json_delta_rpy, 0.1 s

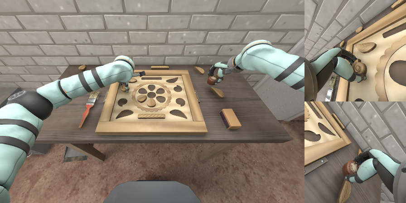R 609 -306 86, 0 0 -100, 98 18 0, 37, tips 14 12 104, 18 63 105, 3 61 105. L 608 146 34, 0 1 -100, -85 -53 0, 44, tips 13 -9 105, 18 -66 106, 3 -64 105. Base. Head 0 40. Camera 184 -1 451, 61 0 -79, 0 -100 0

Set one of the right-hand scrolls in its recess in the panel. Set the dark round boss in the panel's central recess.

{"right": {"position": {"x": -1.7, "y": 13.1, "z": 0.0}, "rotation": {"roll": -0.2, "pitch": 0.0, "yaw": 1.0}, "grip": 0.28}, "left": {"position": {"x": 0.0, "y": 0.0, "z": 0.5}, "grip": 0.56, "thumb": {"thumb_x": -0.1, "thumb_y": 2.7, "thumb_z": 0.0}, "index": {"index_x": 0.1, "index_y": -2.2, "index_z": 0.0}, "middle": {"middle_x": 0.2, "middle_y": -1.2, "middle_z": 0.0}}}
